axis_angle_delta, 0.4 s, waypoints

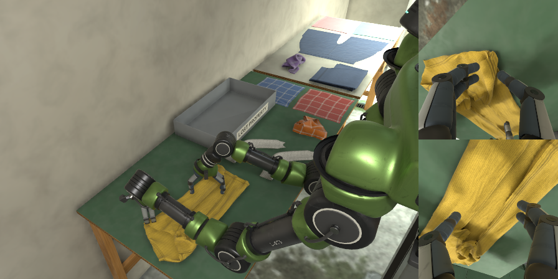R 591 -6 65, 0 0 -100, -77 -63 0, 100, tips 0 -59 145, 12 58 147, -12 58 147. L 691 208 68, 0 0 -100, 77 -64 0, 31, tips 0 25 145, 12 -23 147, -12 -24 147. Base. Camera 39 663 1004, 48 -61 -62, -80 -59 -4

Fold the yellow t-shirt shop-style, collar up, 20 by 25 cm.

right position: 0.0 0.0 -4.7; rotation: -0.05 0.14 -0.99 2.1; thumb: 0.0 0.0 0.0; index: 0.0 0.0 0.0; middle: 0.0 0.0 0.0
left position: 0.1 -0.8 -4.1; rotation: -0.82 -0.10 0.57 0.3; gripper: 3.2; thumb: 0.0 0.1 0.0; index: 0.0 0.0 0.0; middle: 0.0 0.0 0.0
base: 0.0 0.0 0.0
